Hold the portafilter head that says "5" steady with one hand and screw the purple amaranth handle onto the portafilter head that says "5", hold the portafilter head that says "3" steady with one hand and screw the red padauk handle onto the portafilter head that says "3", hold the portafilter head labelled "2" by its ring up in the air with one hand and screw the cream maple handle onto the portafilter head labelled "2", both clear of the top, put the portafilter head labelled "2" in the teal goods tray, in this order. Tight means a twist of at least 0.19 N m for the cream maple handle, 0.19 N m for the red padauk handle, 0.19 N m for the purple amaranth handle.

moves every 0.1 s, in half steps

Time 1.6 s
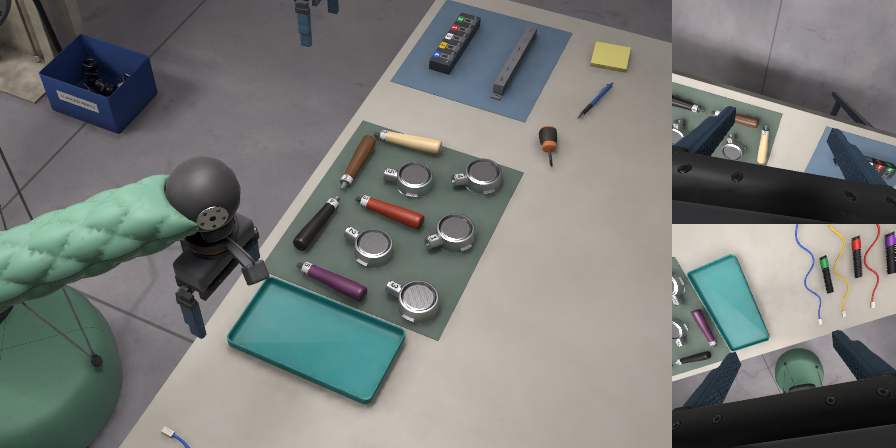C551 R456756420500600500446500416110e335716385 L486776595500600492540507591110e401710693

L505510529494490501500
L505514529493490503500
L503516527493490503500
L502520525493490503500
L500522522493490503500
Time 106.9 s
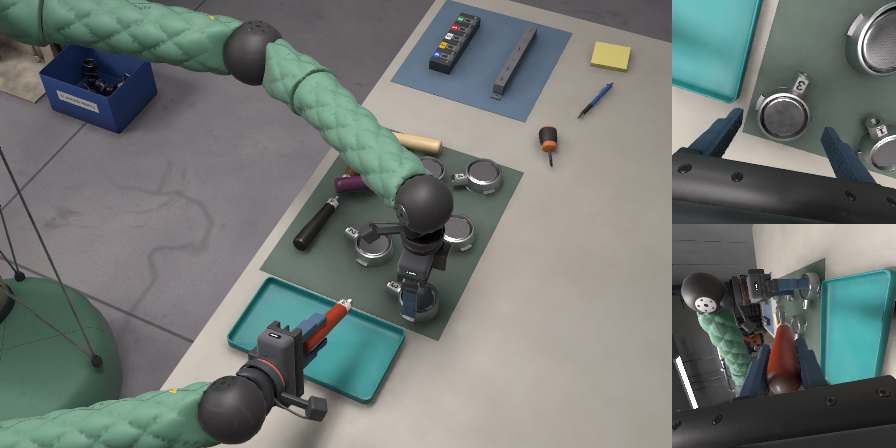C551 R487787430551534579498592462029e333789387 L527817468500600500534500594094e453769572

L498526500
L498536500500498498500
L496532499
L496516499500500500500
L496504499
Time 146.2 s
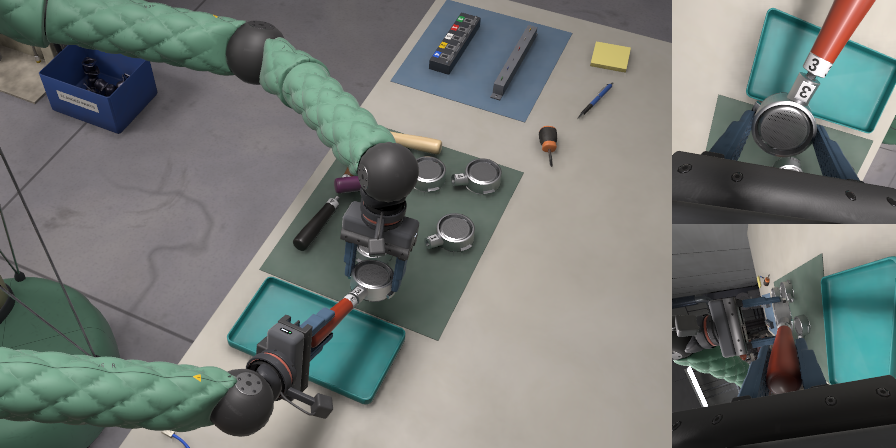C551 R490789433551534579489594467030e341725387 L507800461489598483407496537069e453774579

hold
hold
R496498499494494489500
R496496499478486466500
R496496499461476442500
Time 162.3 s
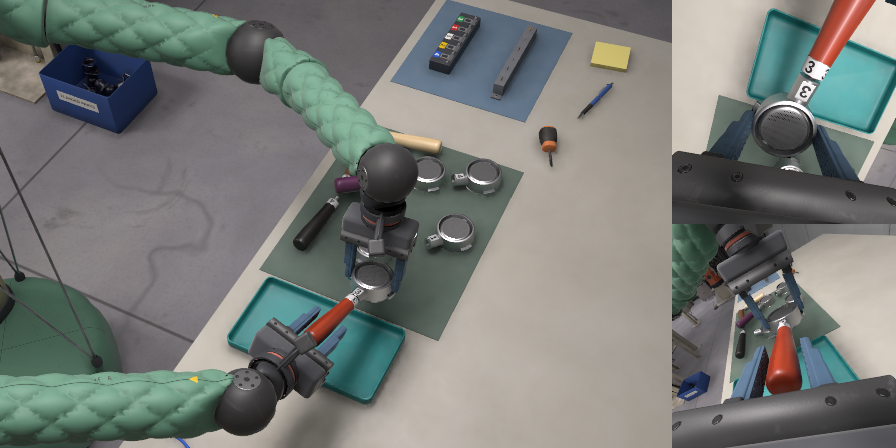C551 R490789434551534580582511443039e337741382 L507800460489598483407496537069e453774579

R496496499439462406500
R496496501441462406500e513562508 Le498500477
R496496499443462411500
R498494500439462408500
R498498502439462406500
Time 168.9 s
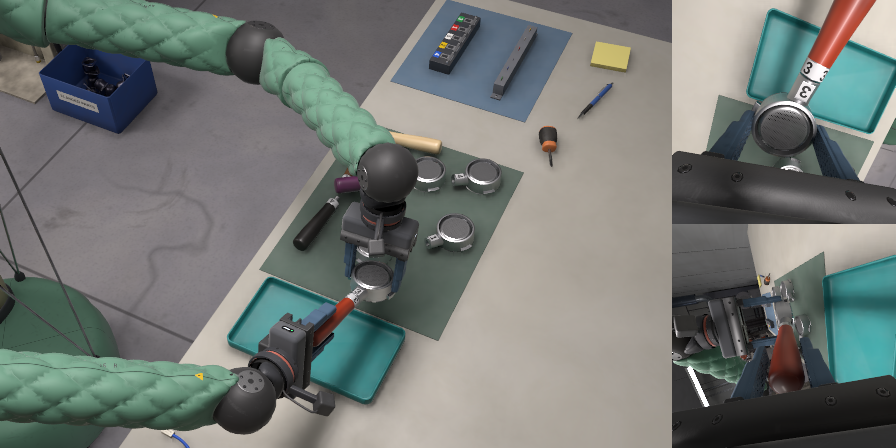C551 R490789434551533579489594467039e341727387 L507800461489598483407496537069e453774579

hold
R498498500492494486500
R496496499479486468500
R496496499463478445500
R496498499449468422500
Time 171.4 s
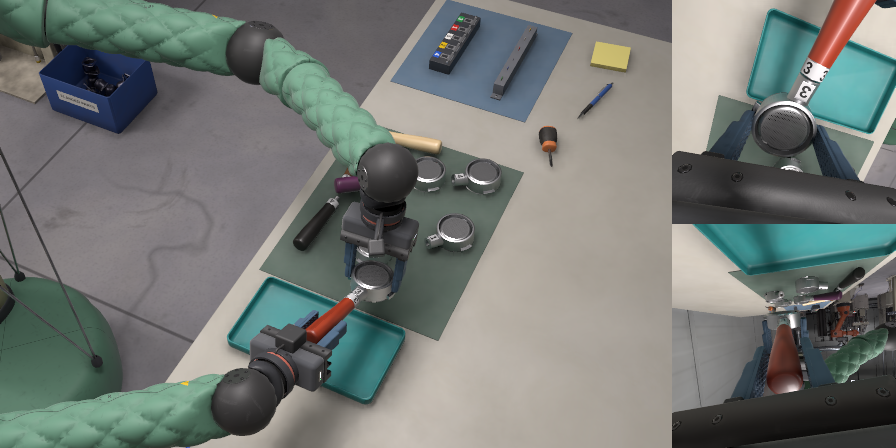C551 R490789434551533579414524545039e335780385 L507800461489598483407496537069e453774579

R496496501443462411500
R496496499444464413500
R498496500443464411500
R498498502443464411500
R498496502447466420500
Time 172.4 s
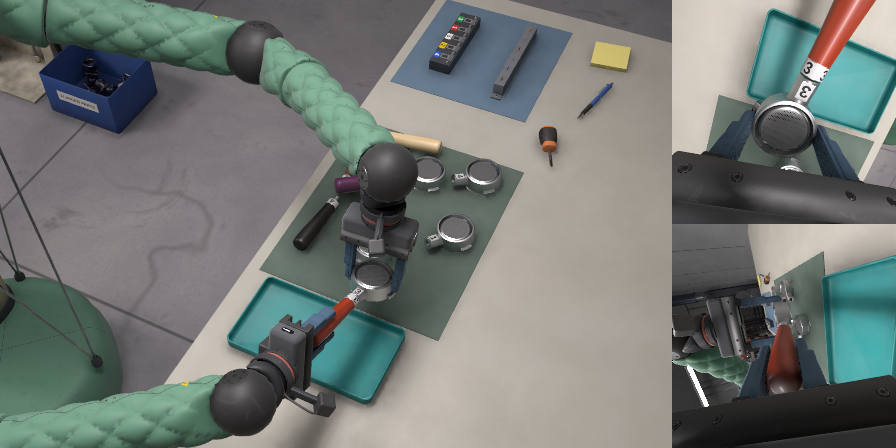C551 R490789434551533580490594467029e336792391 L507800461489598483407496537069e453774579

R498494500505504509500
R498496500519512530500
R496496499534522551500
R496496501546532571500
R496496501556536585500
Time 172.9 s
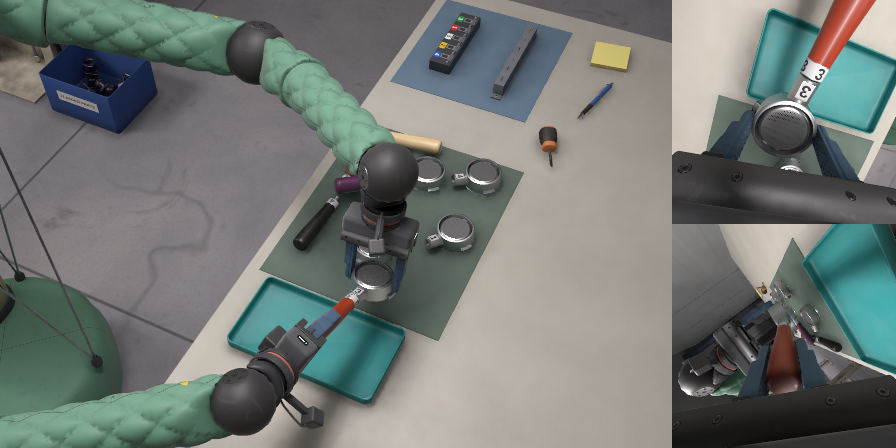C551 R490789434551533579446584500029e336790389 L507800461489598483407496537069e453774579

R498494500558536587500e514470500
R498494500557536589500
R496494501557538589500
R496496501557538589500
R496496499559538592500
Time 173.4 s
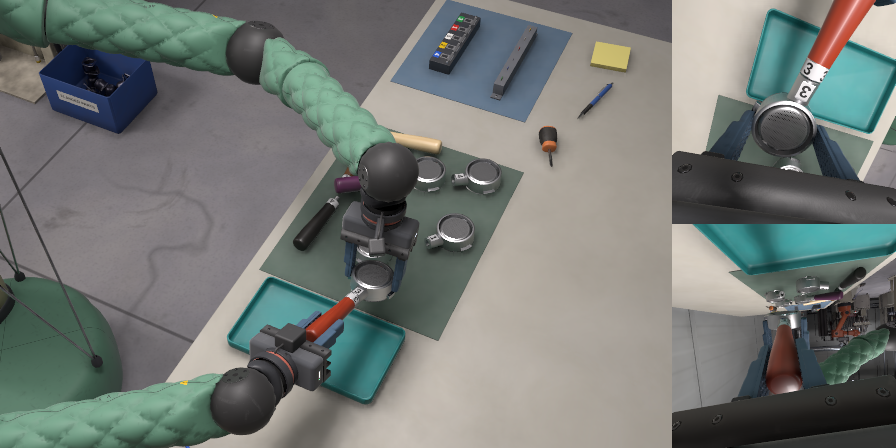C551 R490789434551533579414513550029e335781385 L507800461488598483407496537069e453774579

R498496500561538592500e517468505
R498496502561538592500
R496494501559538592500
R496494501561538594500
R496496501561536592500e523466510
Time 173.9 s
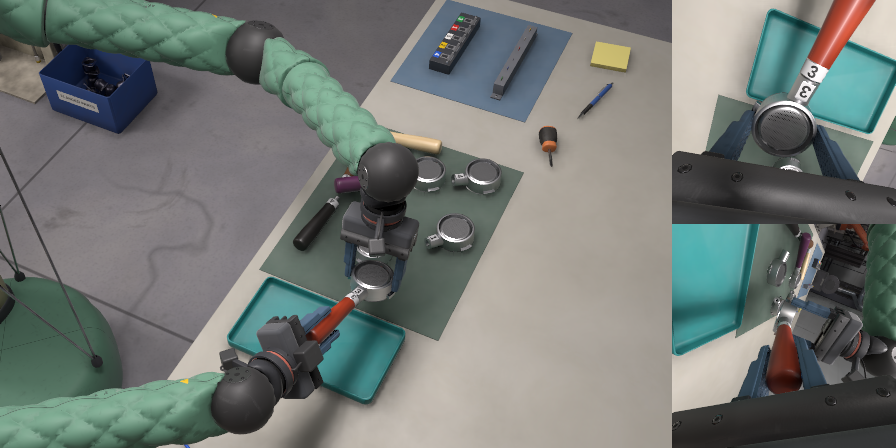C551 R490789434552533579478416550029e334770382 L507800461489598483407496537069e453774579

R498496502561536592500
R498494502561538592500
R496494501561538592500
R496494501561538592500
R498494502561536590500e527466519
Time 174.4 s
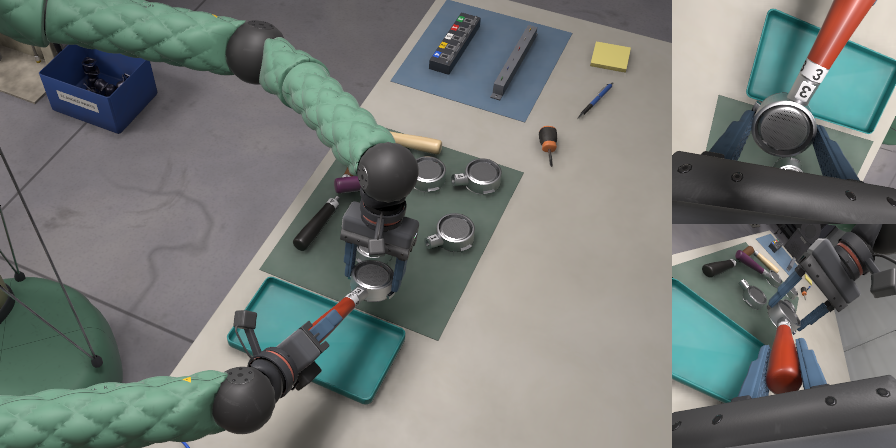C551 R490789434552534579565425489029e335757380 L507800461489598483407496537069e453774579

R498496502561538592500 Le498502475
R498496502561538592500
R498498502561538592500e529470521 Le498504477
R498492500559536590500
R496494501558536587500
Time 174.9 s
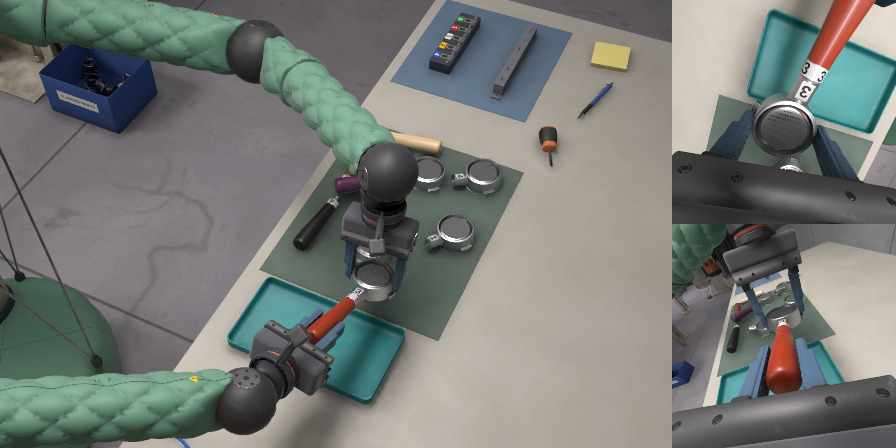C551 R491789434551533579582508444029e337743382 L507800460489598483407496537069e453773579

R496496501552532576500
R498496502540524560500
R498496502529518544500
R496496501523514532500
R496496499513508519500
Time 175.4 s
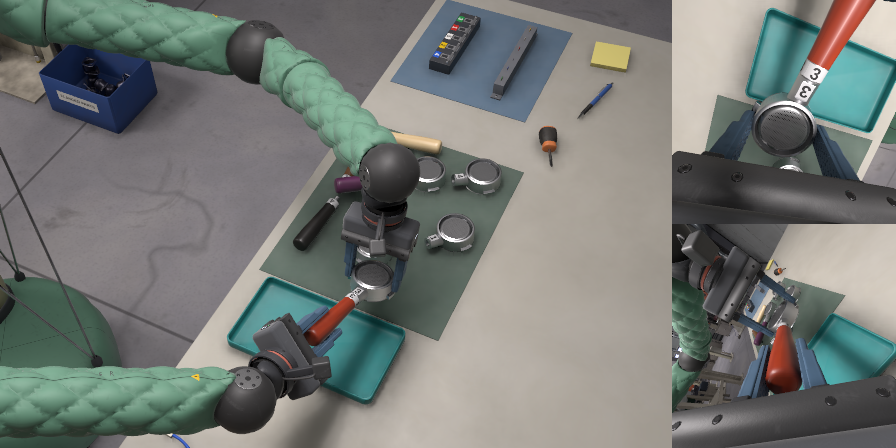C551 R490789435551533579548565441029e338736383 L507800461487598483407494537069e453773578

hold
hold
R496496501502500502500
hold
R498496502502500502525
hold
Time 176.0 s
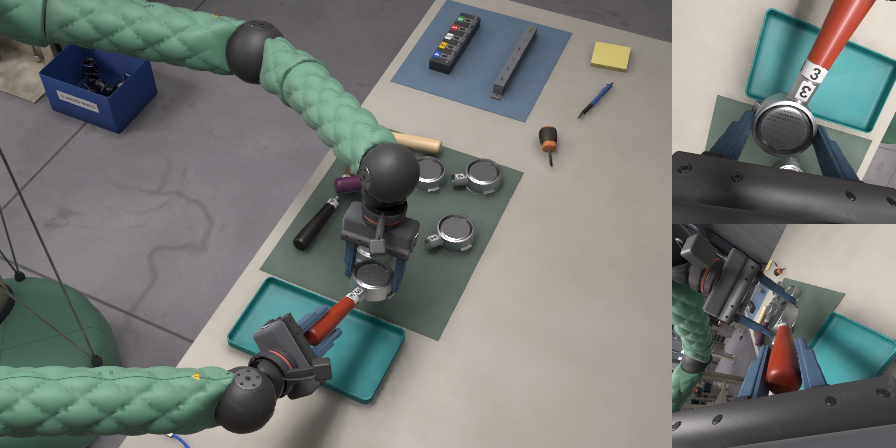C551 R490789435551534579547566441032e338736384 L507800461488598483407495537069e453773578

hold
hold
hold
hold
R488492488
R477484472
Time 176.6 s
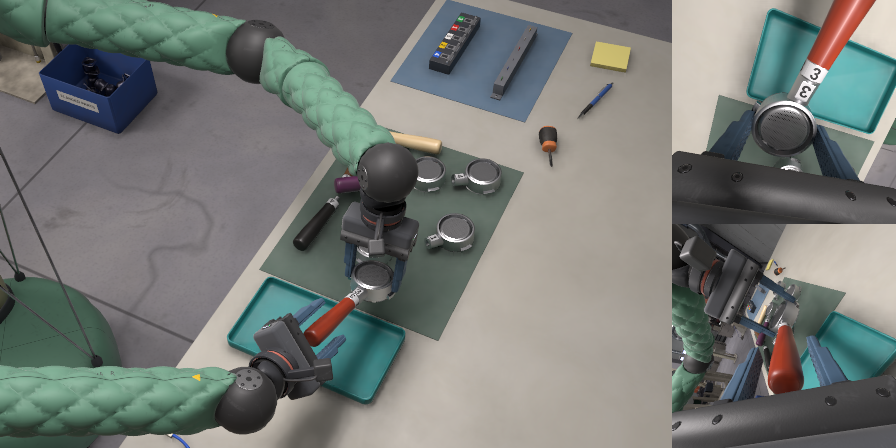C551 R490789434551533579547567442054e338736383 L507800461489598483407496537069e453774579

R461474444
R450466426498498498500e474494483
R448464424494496489500 L498492500500502500500
R456468439486490477500 L502494500500508500500
R472482463468478452500 L511494504499526496500
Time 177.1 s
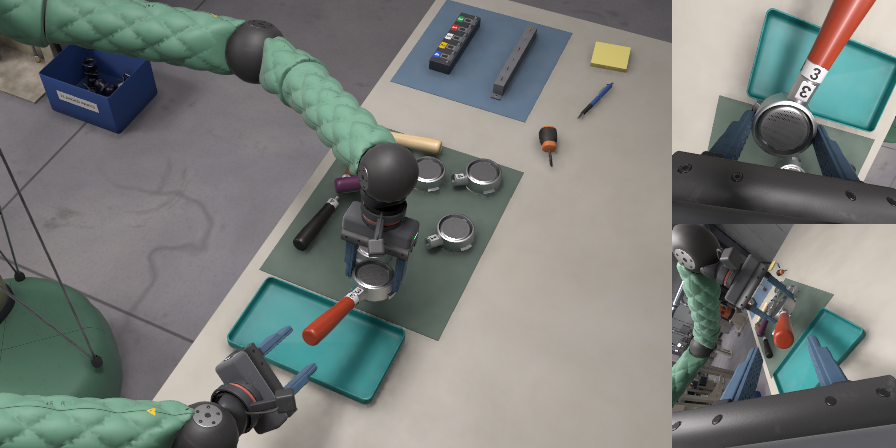C551 R479782417551533579555559440054e326732375 L507800461489598484408496539069e453773578

R488492486454470429500 L521496508497546493500
R496500499449466420500 L534496514497564491500
R498498500445464417500 L544496516498578487500
R498496502445464417500 L548492516500582486500
R497494504444464413500e517554507 L549494519503586484500
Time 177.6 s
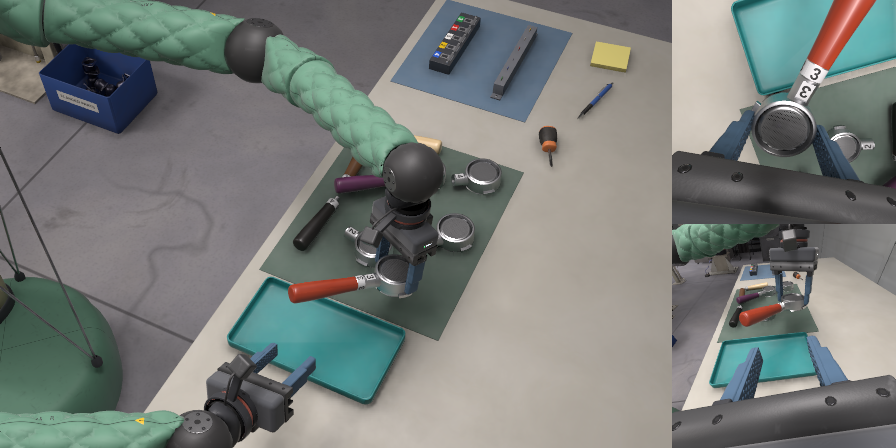C551 R478781414550534580586474457054e323743372 L518800464490599490450504587069e453768574

R498496502446466415500 L546504518505580483500
R498496502444464413500 L544518516507578483500
R496498501444464415500 L532540514506560489500
R498496500444464415500 L521554508505540493500
R498496502446464415500e522550516 L508566503503520496500e492524466
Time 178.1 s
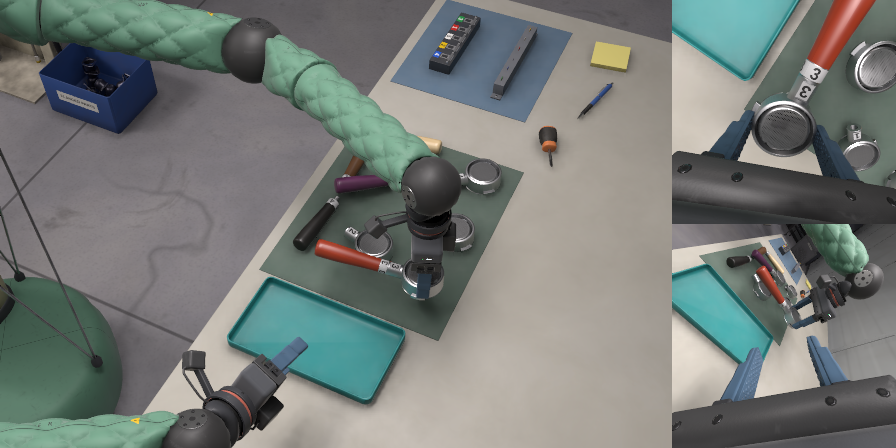C551 R477781414551534579540409514054e321755372 L529809468499600499510501599069e453767570

R498498502446464415500 L500570502e492528466
R498496502445466417500 L497558504
R498494502449466422500 L496540501
R498496502465476443500 L496522501
R498498502480486466500 L496508501
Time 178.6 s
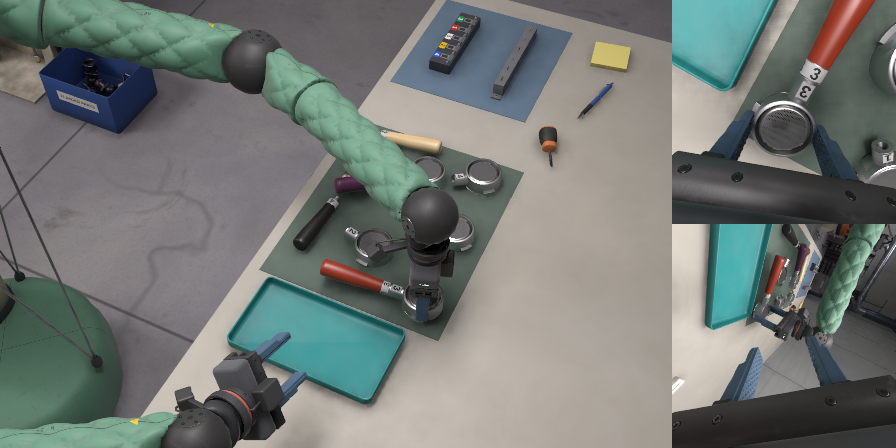C551 R478781414551534579464425555054e321765373 L529824468499600499513501599069e452773570

R498496502491494484500 L496498499
L498494500500500500500
R498496502500500500500
hold
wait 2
L496496501500500500521
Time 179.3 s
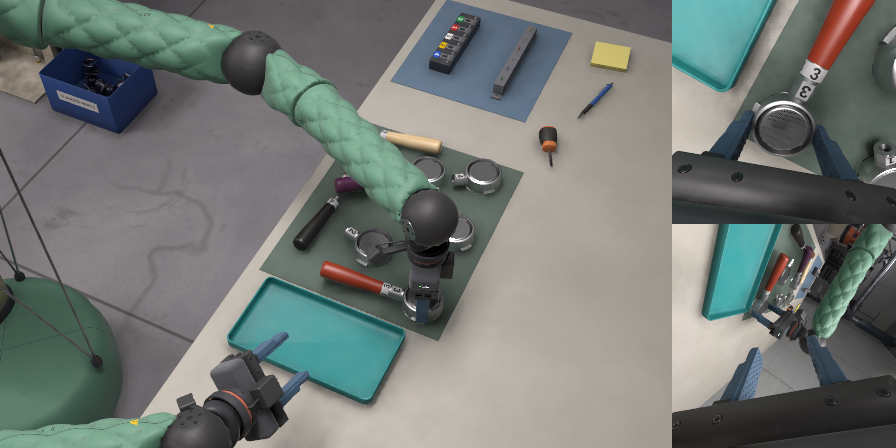C551 R478781415551534579457430557054e321766373 L529825468499600499513501599069e452773570

hold
hold
hold
hold
L498498500
hold
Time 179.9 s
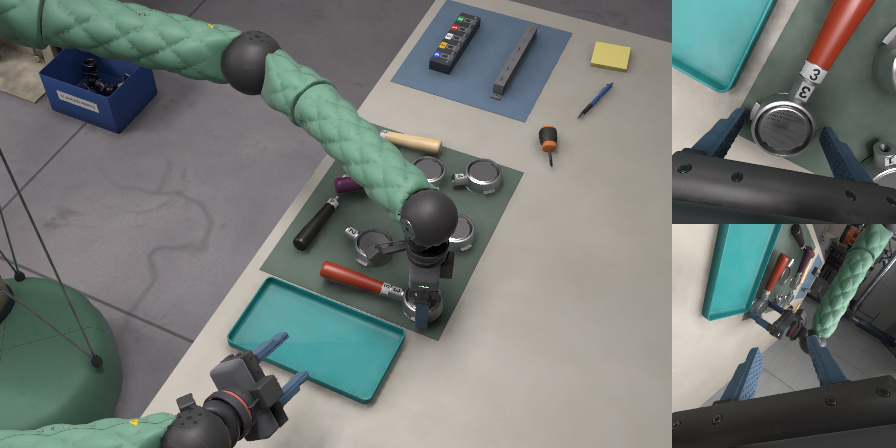C551 R478781415551534579457430557054e322766373 L529825468499600499513501599090e452773570

hold
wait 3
L497496504
hold
hold
hold
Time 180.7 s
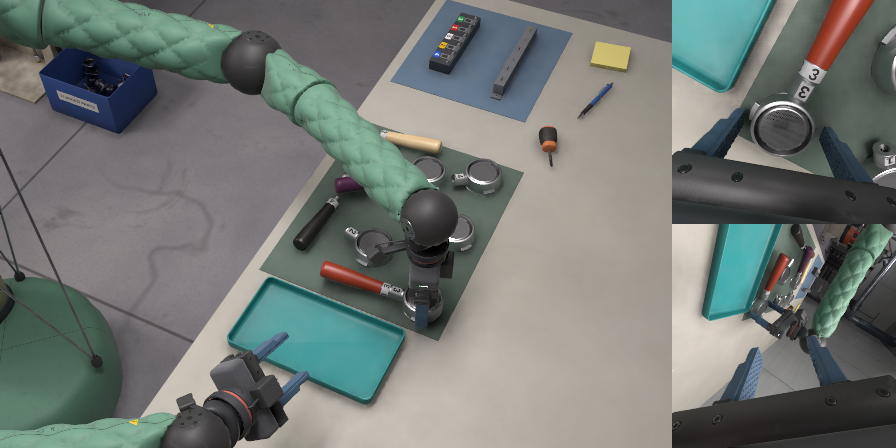C551 R478781415551534579458430557054e322766373 L529825468499600499513501599090e452773570

L498480500
R496496501498498498500 L498460500
R495496505495496493500 L498438502
R495496507492496488500 L497428504
R494496509487492480500 L499442508
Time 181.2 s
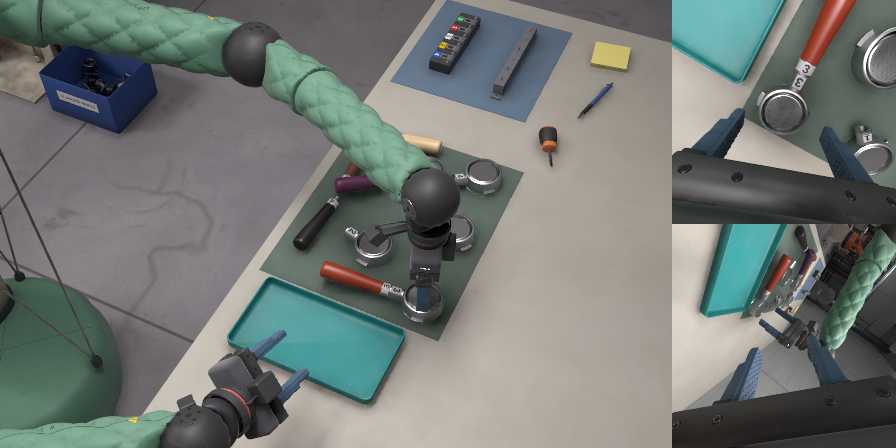C551 R477781415551534579453434559054e321767373 L529813468499600499513501599090e453768571

R492494511482488473500 L497470516500502500465e501484482
R491496515474484461500 L498488536
R489496518468480452500 L496492558500504500500
R486496522462474441500e510530512 L495496586500506500500
R486494524457470434500 L495498609500508500500
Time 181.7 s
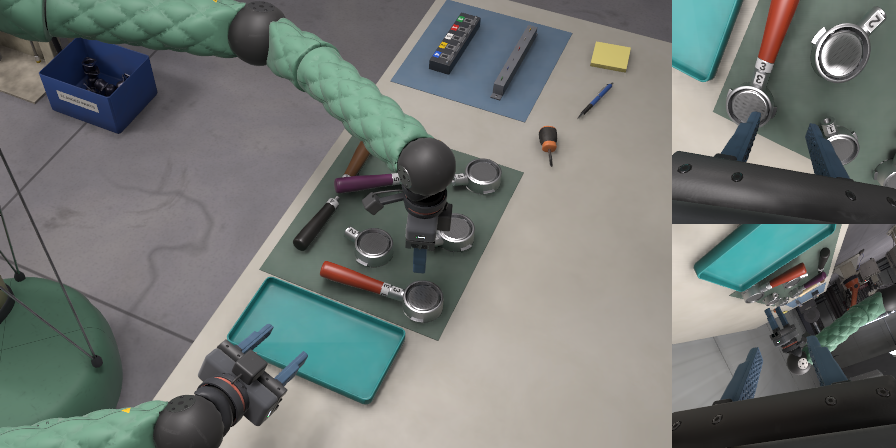C551 R475781420551534579420484558054e320772373 L528810484500600500517500599055e454767585

R486494524452468427500 L496498629500508500500
R486496524447466420500 L493496643500510500500e495510611
R486496524445466417500 L492498649500510500500e490502614
R484494524445464417500 L494496649502510500500
R484494522447464420500 L494496649502510502500
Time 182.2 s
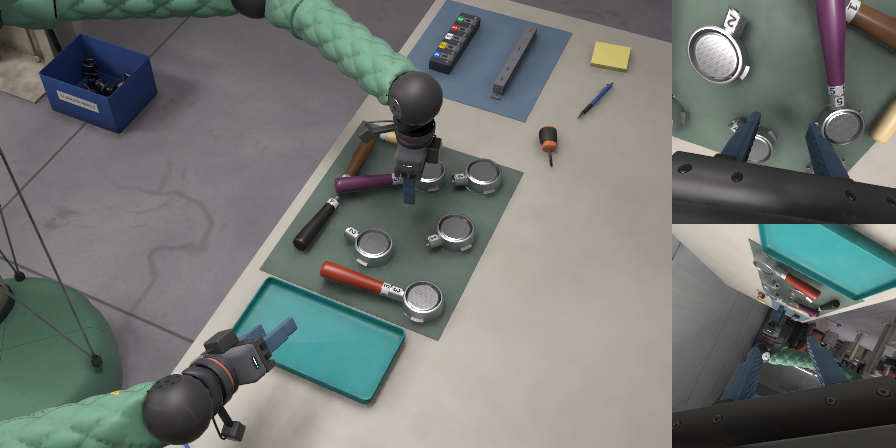C551 R471780426551534579424561522054e318782374 L527810519501600500525500597055e451769621

R484496522452466425500 L493498645500510502500
R486498520455470431500e511536518 L493498645500508500500
R486496520460474440500e512524514 L493498633502508500500
R487494516467478447500e512522514 L494494613502508500500
R489496514473480457500 L494496592500508500500
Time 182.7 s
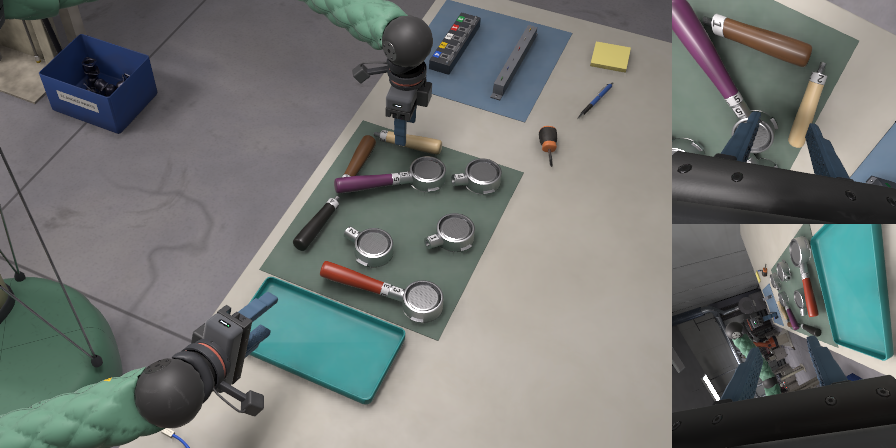C551 R468779432551534579480594472054e317790376 L525810559501600500534500594055e441767651

R492496511479486470500 L495500562
R493498507486490477500 L497506540500502500500
R493496503492494486500 L497524518
R495498503495498493500 L497540506e506512487
R496496501 L498530502
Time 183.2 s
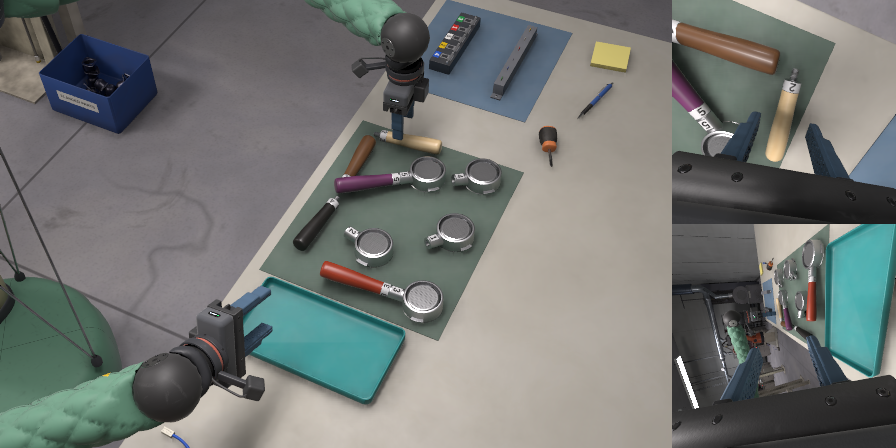C551 R467780434551534579497592462054e317793377 L525817566501600500535500593055e437767658

L498510502500500500500
hold
hold
R498496500
R498496500500498500500
hold
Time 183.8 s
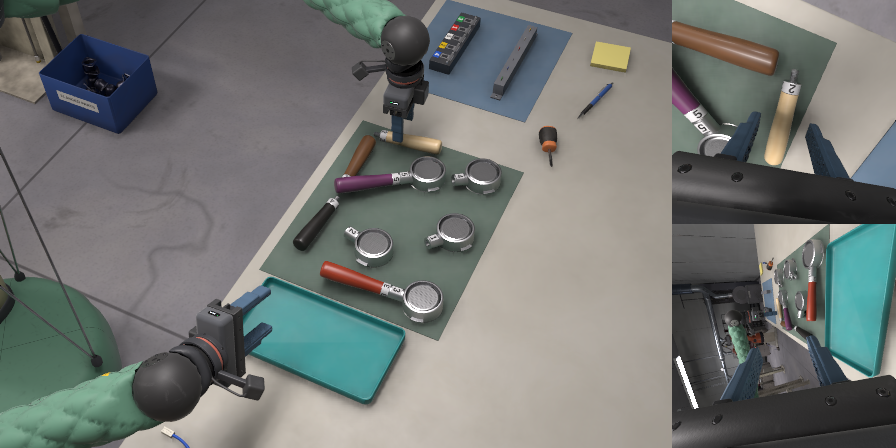C551 R467779434551534579497592462054e317793377 L525818566501600500536500593055e437767658

hold
hold
R496496499
hold
R496498497
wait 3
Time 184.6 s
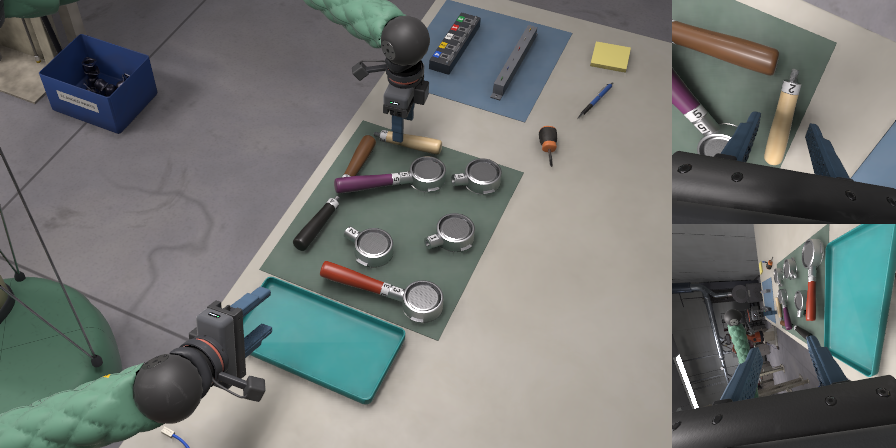C551 R467780433551534579497592462054e317793377 L525818567500600500536500593055e437767659

L496504499
L496514501
L498530502
L498542502
L496536499
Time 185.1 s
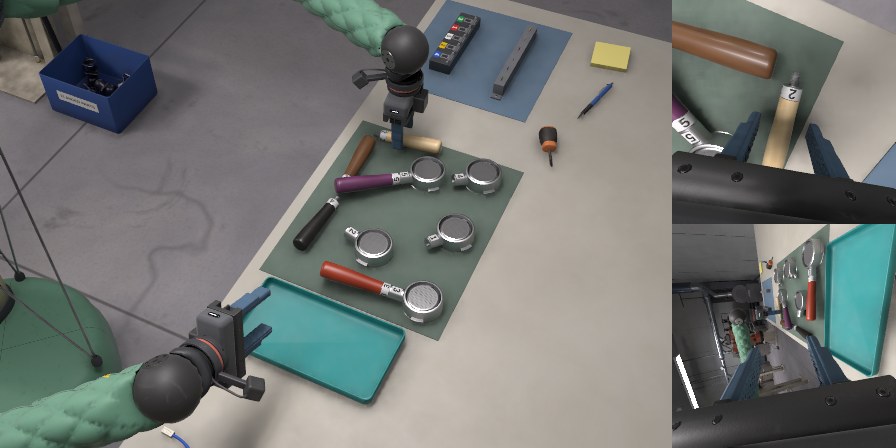C551 R467780434551534579497592462054e317793377 L525825567500600500536500593055e436769659

L498518500
L498504500500500500500
hold
R496496499
L496496499500500500460
L498496500500500500460
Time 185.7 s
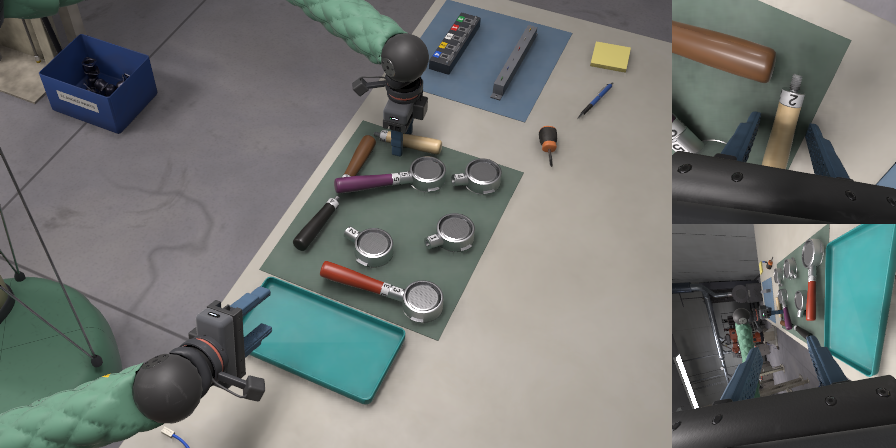C551 R467780434551534579497592462054e317793377 L525828567500600500536500593055e436770658

L498496500500500500460
L498496498500502500460
L496496499500500500475
L496496499
hold
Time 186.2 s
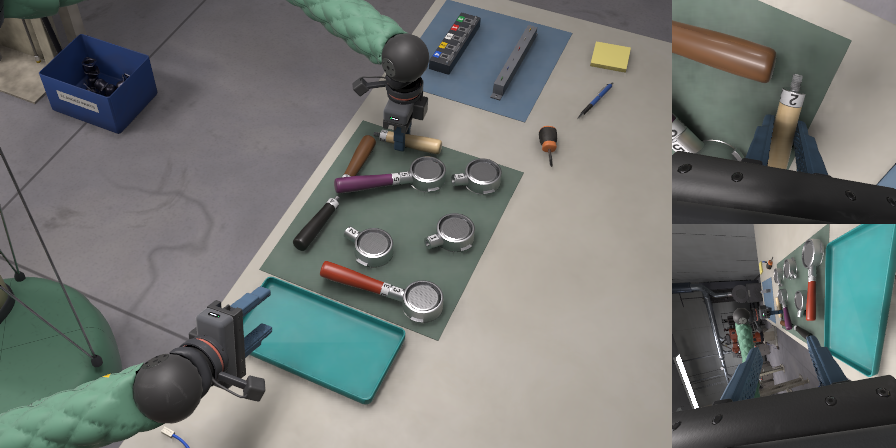C551 R467780434551534579497592462054e317793377 L525828567500600500535500593025e436770658

hold
hold
hold
L498496498
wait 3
L496482499
L496462499
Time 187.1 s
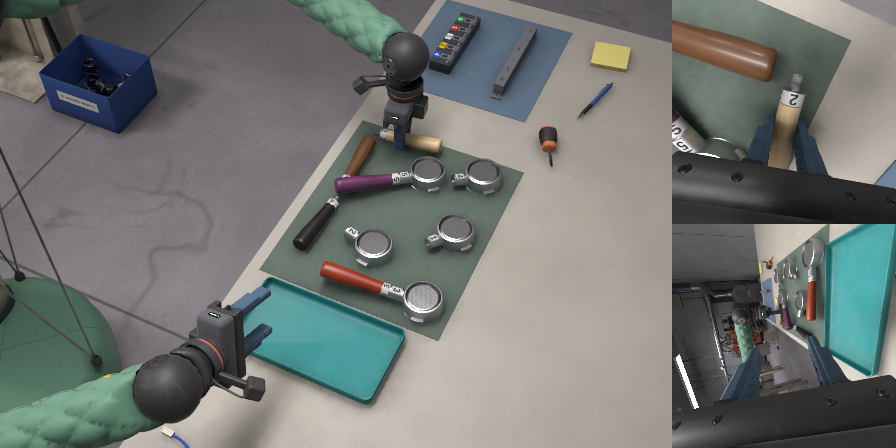C551 R467780434551534579497592462054e317793377 L525826566500600500536500593025e436770658

L498424500
L498388500e516472480
L496374497500502500500e516464480
L493372493500504500500
L489406484500508500500
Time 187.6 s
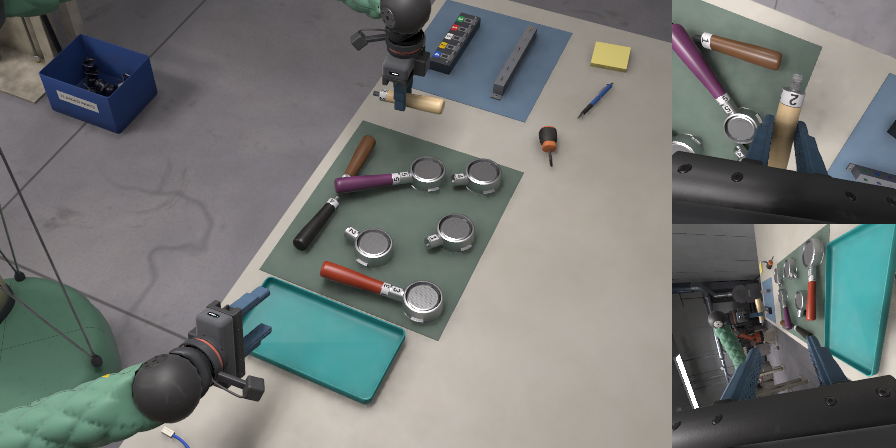C551 R467779433551534579497592462054e317793377 L524797565500600500538500593025e438762658

L487436469498516502500
L478470450497526504500
L468488427495536503500
L458496405491546503500
L452496390489552502500e527510436
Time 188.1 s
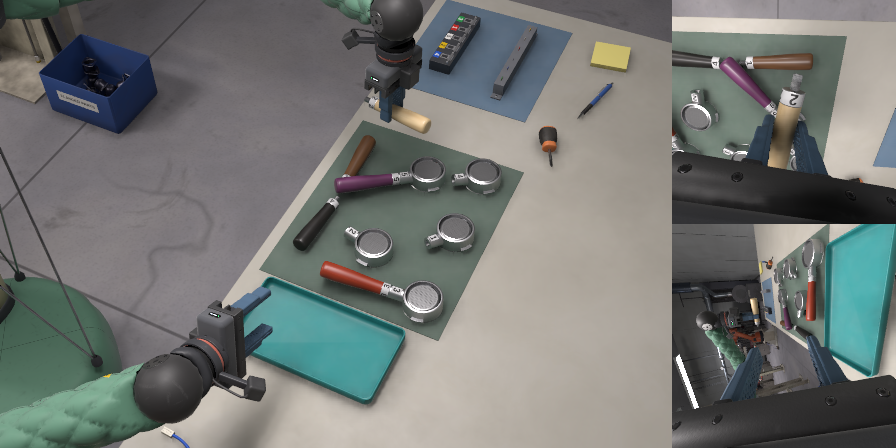C551 R467780434551534579497592462054e317793377 L518792549497600496562505578025e442762649

L446496377490556500500
L443494364488558500500
L440494357488560500500
L441494362488558500500
R496496499500502498500 L439496361486558498500e526514395
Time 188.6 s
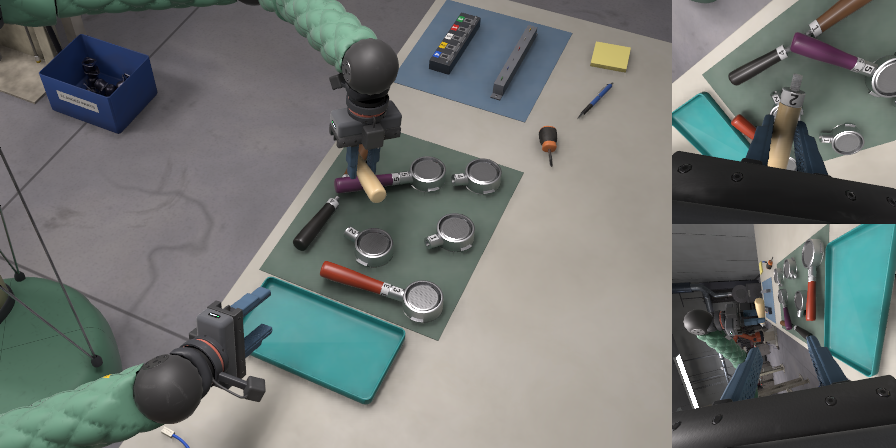C551 R467780433551534579497592462054e317793377 L502792508491599487596512527025e450766628

L439496361484558497500e523512392
R496496501500500500500 L441492364484556497500e517518389
L441494362483558495500e512522384
L447496373483554493500e509514390
L449496384483552493500
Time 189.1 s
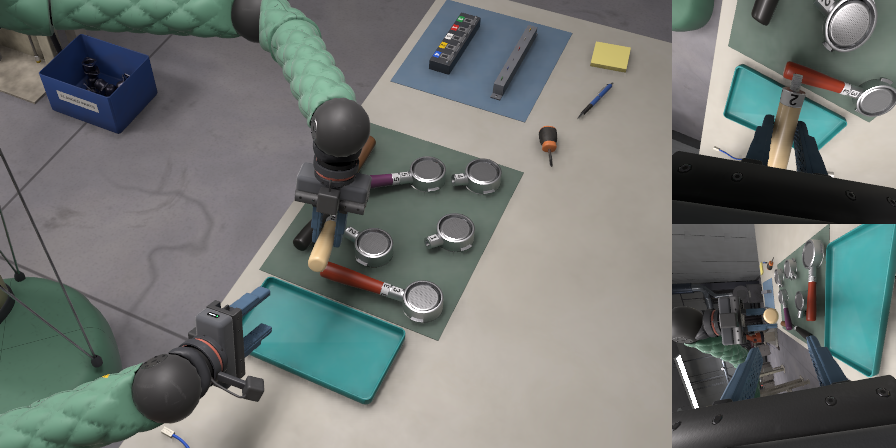C551 R467780434551534579497592462054e316793377 L487791471486597479596507472025e454768602

L456494403485546493500
L466496425489536494500
L475496447490526496500
L483496467492518497500
L491494482
